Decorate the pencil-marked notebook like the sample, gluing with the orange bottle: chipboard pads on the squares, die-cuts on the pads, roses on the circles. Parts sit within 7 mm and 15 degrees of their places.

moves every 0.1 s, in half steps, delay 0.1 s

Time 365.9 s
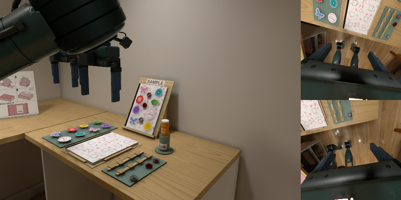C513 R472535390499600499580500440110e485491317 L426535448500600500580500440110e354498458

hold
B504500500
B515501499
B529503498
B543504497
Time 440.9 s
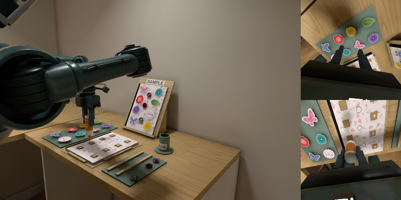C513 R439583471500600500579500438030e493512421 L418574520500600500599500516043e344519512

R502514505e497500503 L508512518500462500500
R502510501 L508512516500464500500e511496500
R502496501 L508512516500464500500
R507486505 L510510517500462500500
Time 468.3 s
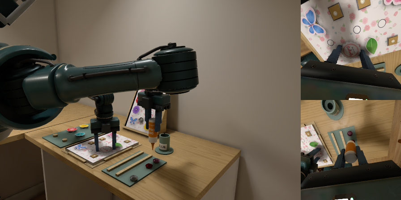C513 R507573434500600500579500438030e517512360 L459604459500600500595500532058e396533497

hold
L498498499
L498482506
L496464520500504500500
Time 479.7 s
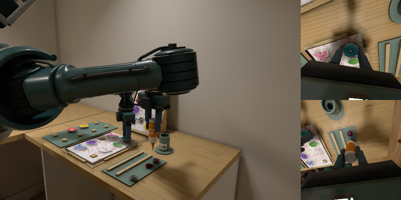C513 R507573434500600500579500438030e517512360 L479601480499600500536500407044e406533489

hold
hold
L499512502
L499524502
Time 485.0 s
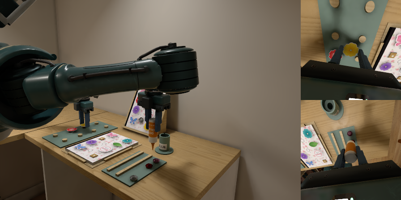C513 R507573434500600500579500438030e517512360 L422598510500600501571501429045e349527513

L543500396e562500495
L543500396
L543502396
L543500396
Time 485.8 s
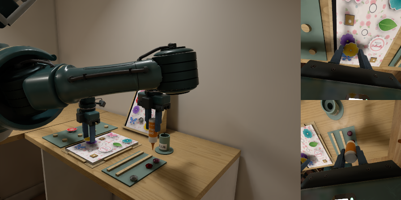C513 R507573434500600500579500438030e517512360 L442598463500600501571500429045e384530505

L539504406
L530512428
L518520456
L508516482
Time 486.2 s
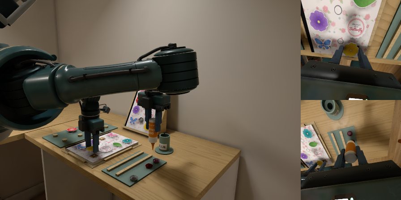C513 R507573434500600500579500438030e517512360 L449600446499600501571501430045e397533496

hold
L500500500
hold
L500502500
L502512501
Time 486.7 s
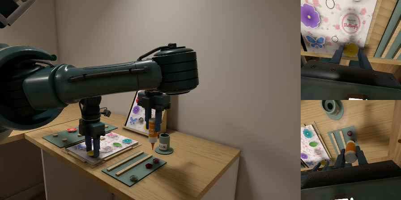C513 R507573434500600500579500438030e517512360 L450601445500600500571500430045e398533496

L502522501
L500516500
hold
hold
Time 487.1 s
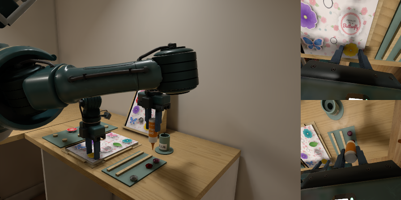C513 R507573434500600500579500438030e517512360 L450604445500600500571500430045e398535496

L500502500500500500514
hold
hold
L498498504500500500500
L495484507
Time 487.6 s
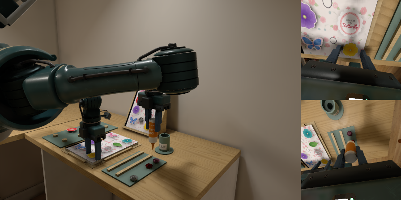C513 R507573434500600500579500438030e517512360 L450604444500600500571500430058e398535496

L491468516498502499500
L474466541500506500500
L457474569500512500500
L444486583500514500500
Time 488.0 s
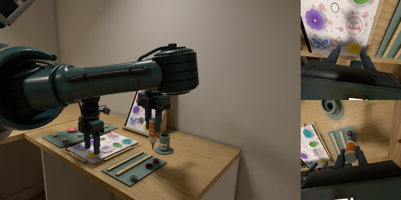C513 R507573434500600500579500438030e517512360 L448599449500600500570500429059e394532499

L443496587500516500500
L443500587500518500500
L443502587500520500500
L442502589500520500500
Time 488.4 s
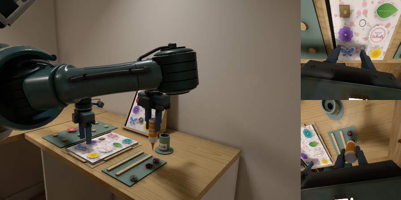C513 R507573434500600500579500438030e517512360 L434597469501600500559499420059e369528510

L444500589502520501500
L444500589502520501500
L442500589500520500500e416484504
L442500589500518500500
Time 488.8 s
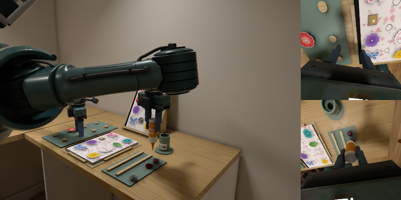C513 R507573434500600500579500438030e517512360 L423597486501600500548500412059e355527513

L445500587502518501500
L445502587502516501500
L448506580500514500500
L460516559500510500500
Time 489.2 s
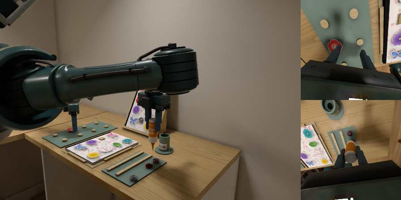C513 R507573434500600500579500438030e517512360 L411597504501600500536500407059e338525512

L477522536502508501500
L491516516
hold
hold
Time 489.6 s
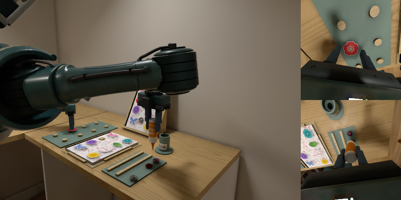C513 R507573434500600500579500438030e517512360 L405601513500600500531500405059e332526510

hold
hold
L498514499
L498526499499502502500
L498520499
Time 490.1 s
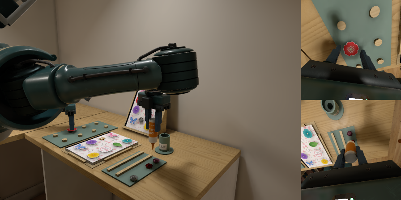C513 R507573434500600500579500438030e517512360 L405602513500600501531500405059e332527510

L501506498
hold
hold
L500500500498500499486
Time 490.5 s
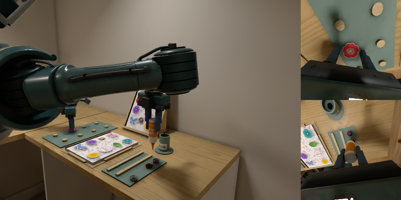C513 R507573434500600500579500438030e517512360 L404604513500600500530500405059e333528511

hold
hold
hold
hold
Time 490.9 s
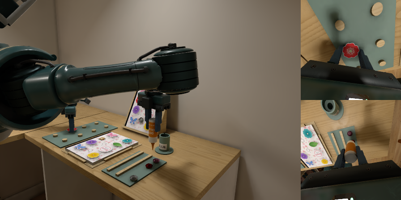C513 R507573434500600500579500438030e517512360 L404604513500600499530499405047e333528511

hold
L500496500
L506482496
L520466489
L549468470502498501500
L575480453e577488512
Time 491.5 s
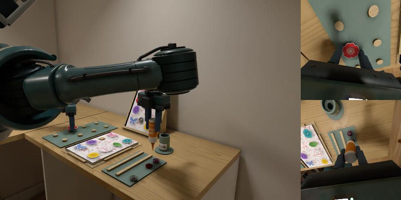C513 R507573434500600500579500438030e517512360 L406601512500600500530500405047e334527511

L592492445500498500500
L595496442500496500500
L594500439
L595500442501496498500
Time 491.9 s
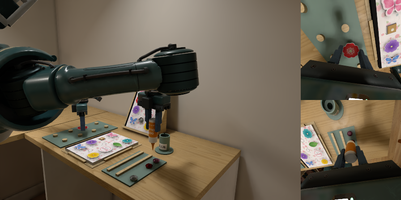C513 R507573434500600500579500438030e517512360 L424598501499600500532500405047e353526513

L592502445
L587504447498498499500
L564512459498498499500
L540520476
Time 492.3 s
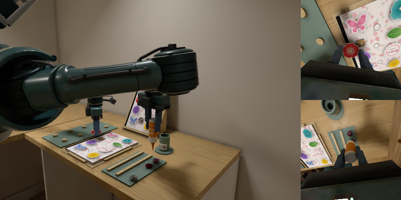C513 R507573434500600500579500438030e517512360 L444598489500600500534500406047e374528509

L517516490
hold
L500500500
hold
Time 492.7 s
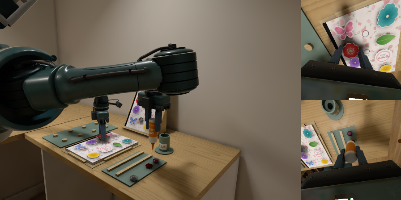C513 R507573434500600500579500438030e517512360 L449601486500600500535500406047e380530507

L499502502
L499512502
L498522499
L498516499
L500506500
